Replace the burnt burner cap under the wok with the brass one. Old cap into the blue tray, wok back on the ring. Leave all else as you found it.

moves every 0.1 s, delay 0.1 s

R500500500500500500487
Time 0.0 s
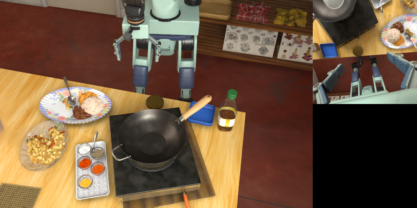C547 R480708504500600500400500507138e502592576

R498501494499503497500
R493503484497508493475
R489506476495511490500
R488506472494512488483
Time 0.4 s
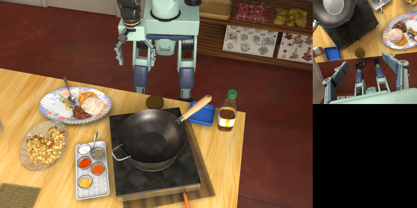C547 R478709500506600497401507515111e500593573

R488505472494512488500
R489505473494513488477
R489505473494513488500
R488505473494513488477
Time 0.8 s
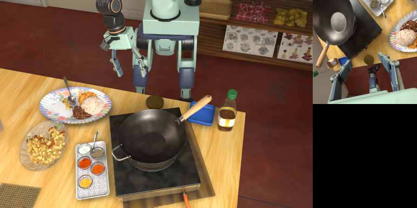C547 R473712488523596486409526532085e492597565

R488505473494513488500
R489505473494513488477
R489505473494513488500
R488505473494513488477
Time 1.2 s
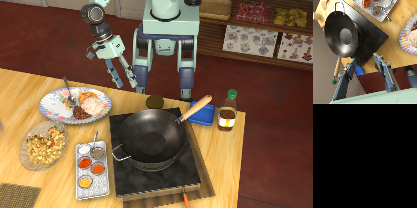C547 R468714476536589472423545545056e482603559

R489506472494513488500
R489508471494513489488
R494512474495510491500
R503516479496506495500
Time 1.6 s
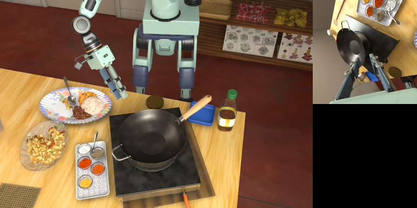C547 R463717464544579458442561554036e473611554

R506513487498503498500
R504506495
hold
hold
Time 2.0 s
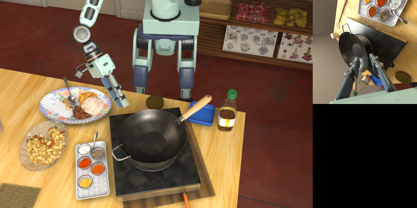C547 R464722459545577455446564555036e469615550

R501501500
R503508497
R506517494500501500500
R510526491500501499500
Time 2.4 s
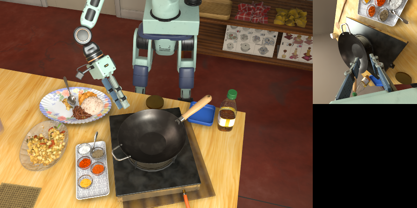C547 R465724458545577454446564555036e469616550

R512530489
R513528488
R513522489
R511517491
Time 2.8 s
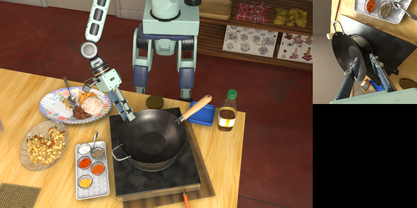C547 R470736453546576454447565555036e467622544

R507512492
R504506496
R501502499
hold
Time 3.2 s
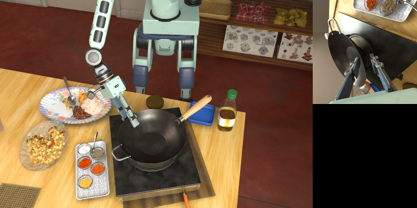C547 R473740451546576454447565555036e467626541

R500500500500500500464
hold
hold
hold
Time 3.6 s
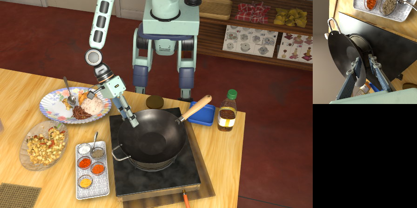C547 R473740451546576454447565555021e467626541

hold
hold
hold
hold
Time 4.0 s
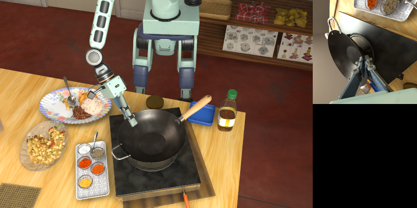C547 R474740451546576454447565555003e467626541

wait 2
R498492501497500498500
R498481501495500497500
R497466503496500497500
R497455506497502497500
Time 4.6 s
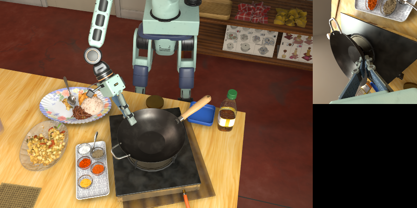C547 R473738451546575452448566554003e466624543

R484465522497508497500
R472482537497513497500
R466494545498515497500
R468497545499515498500
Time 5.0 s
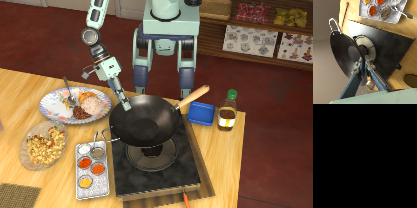C547 R466724460540573445455568557003e468613555

R469498544499515498500
R469498544499515498500
R468499544499516498500
R468499545499516498500
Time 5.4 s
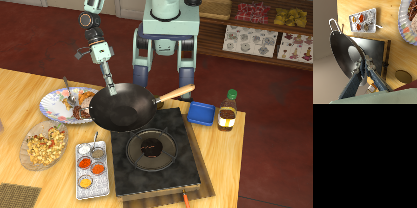C547 R452724479526573437470568567003e467605568

R468498545498515498500
R467498545498515499500
R468498544498515499500
R468498544498516499500
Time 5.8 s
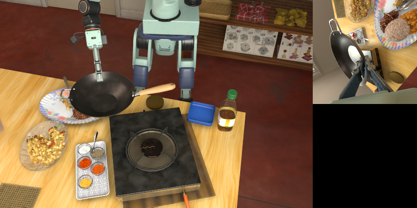C547 R438724499510573432488568572003e469601579

R467498542498516499500
R464499541498516499500
R462498539498515499500
R459498538498516500500
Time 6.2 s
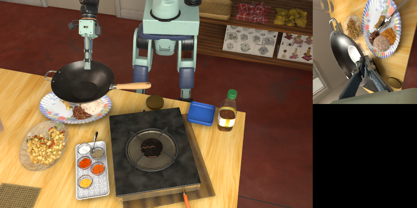C547 R424724518494573432506568573003e470599586

R457498534497515500500
R454500532497515500500
R452503527498513500500
R451507522498511501500
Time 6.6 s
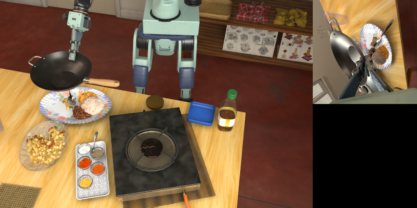C547 R405725533478573435523568569003e466600590

R451511516497507501500
R450515512497504501500
R450518507498502501500
R451519503
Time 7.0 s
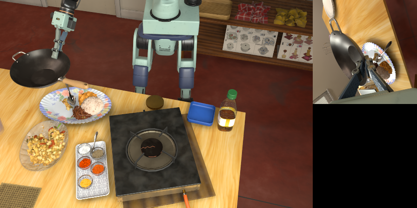C547 R383730541471574439531568567003e454608590

R451520501497501502500
R450520502
R451520502
R451520502
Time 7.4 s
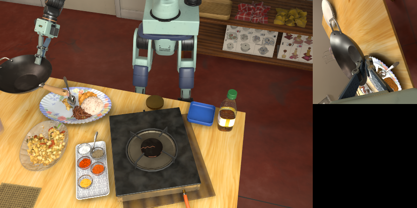C547 R361740542471574439532567566003e440623588

R452523502
R457525501
R473526501
R489522499
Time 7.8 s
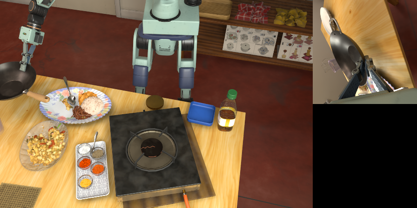C547 R341752544471574439532567567003e428643586

R497512499
hold
hold
R500497500496499501500
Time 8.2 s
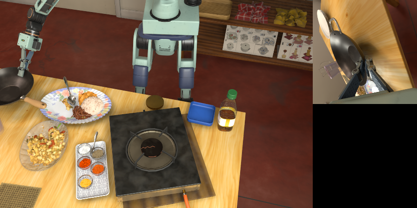C547 R338759543470574439532568566003e425649586

hold
R500498500496500501500
hold
R501497500
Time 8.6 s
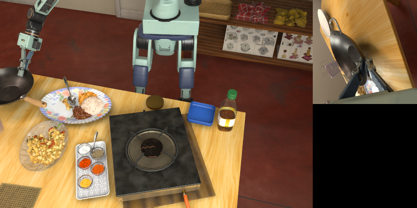C547 R338759543470573438531569565003e425650587

R500498500
R500506499497500500500
R500514498
R501517499497500500500
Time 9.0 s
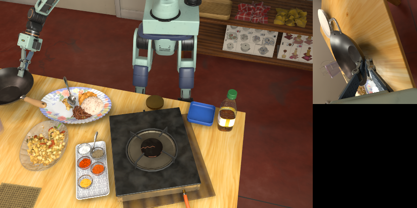C547 R338760543470572438532569565003e425651587

R500513499497500500500
R500510500
R501509500
R500504500
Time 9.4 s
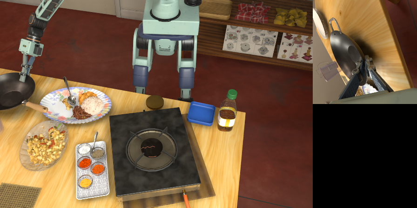C547 R338767542471573438532569565003e423657587

R501502501
hold
hold
R500502500502500499530
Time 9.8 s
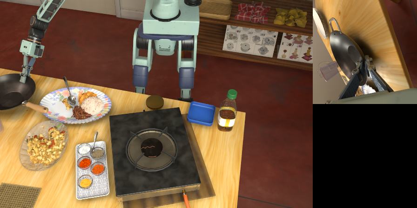C547 R338768542470571437532570564003e423658588

hold
hold
hold
hold
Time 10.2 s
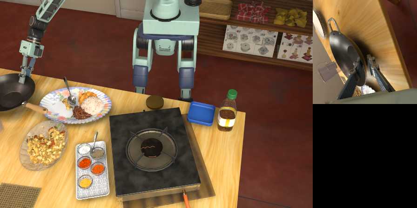C547 R338769542471573438532568565024e423658587

hold
R501499501
R504489509
R509477516
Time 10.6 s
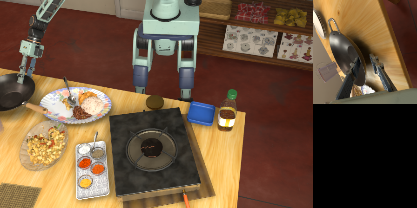C547 R338768543471573438532569565036e423658587

R516467517501497501503
R523461510502494502507
R530462494503489504500
R534467479503485505505
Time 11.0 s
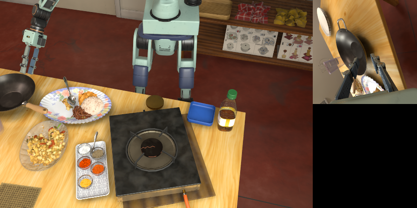C547 R344755549472573438528568567043e427643591

R536469471504483506500
R537469470504483506505
R538470469504483506500
R539473468504483506504
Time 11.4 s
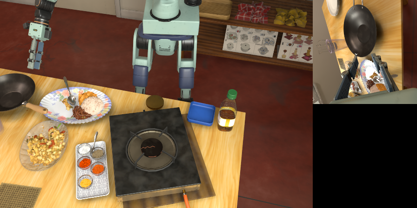C547 R360741538479574436506566575053e436627587

R540479467504483506500
R541484466503483506504
R542490466503484506500
R543494466504484506503
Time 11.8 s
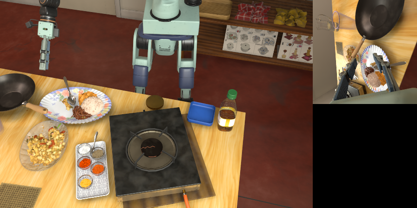C547 R377731524488576436480561577062e447616582

R544497465504484506500
R543500465503484506504
R544501465504483506500
R544500466504484506503
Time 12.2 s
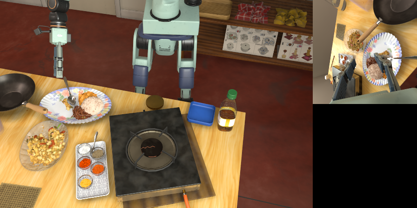C547 R396730509495579439456554572069e454611577

R544500465504484506500
R543500466504483506503
R543500465504482506500
R543500466504483507504
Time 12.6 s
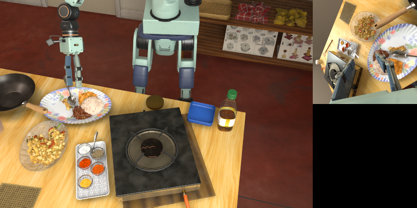C547 R415730493502582443434544561075e462608569

R542500466503483507500
R544500466503483507503
R543501466504483507500
R543500466504483506503
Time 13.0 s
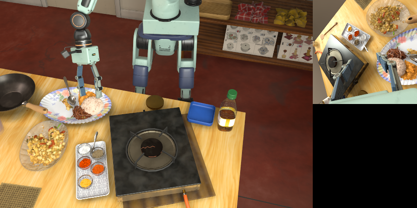C547 R434730478507586449416533544083e470608561

R543500466504483506500
R543500466504483507504
R543500466504483507500
R543500465504483507503
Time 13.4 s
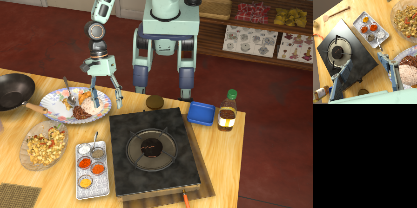C547 R453730463510590457405521522090e480610550

R542500465503484507500
R543500466503484506503
R543500466503485506500
R544500465503485506504
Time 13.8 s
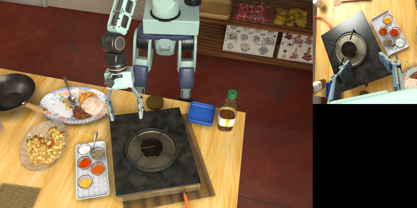C547 R472730448511593466401511498097e491615539

R543502466503485506500e529522475
R539504469503486506500e526524477
R528513478501491504500
R513520489500496502500
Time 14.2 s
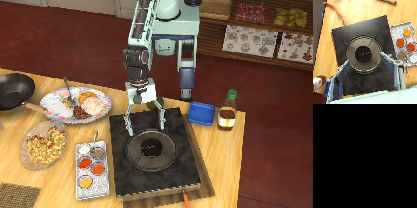C547 R490731434509596473403503476101e502624529

R503514497
hold
R500500500
R499500500
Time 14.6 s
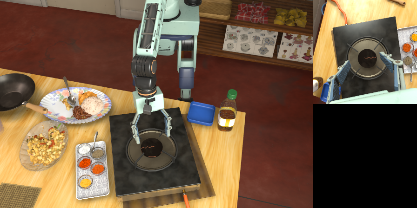C547 R494737431508596474404501473101e504629525

hold
hold
R498510500500499500500
R496521500500499501500
